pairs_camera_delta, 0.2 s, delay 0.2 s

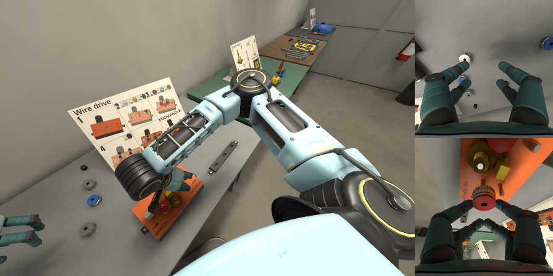R -95 136 477, 16 28 95, -94 -25 23, 32, tips 18 -24 130, 19 25 131, -19 6 126, -19 -7 126. L -457 255 337, 0 66 75, -87 36 -32, 48, tips 19 32 131, 19 -32 131, -19 -32 131, -19 32 131. Base. Camera 574, 0 -67 -75

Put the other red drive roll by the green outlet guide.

R: position x=+2 y=+2 z=+3 rotation rx=-0.1 ry=+0.0 rz=+0.0 grip=-15 thumb thumb_x=+0 thumb_y=+12 thumb_z=-4 index index_x=+0 index_y=-21 index_z=-7 middle middle_x=+0 middle_y=-2 middle_z=-1 ring ring_x=+0 ring_y=+2 ring_z=-1 | L: position x=+0 y=+0 z=+0 grip=+1 index index_x=+0 index_y=+0 index_z=+0 middle middle_x=+0 middle_y=+0 middle_z=+0 ring ring_x=+0 ring_y=+0 ring_z=+0 | base forward=+0 left=+0 turn_left=+0.0
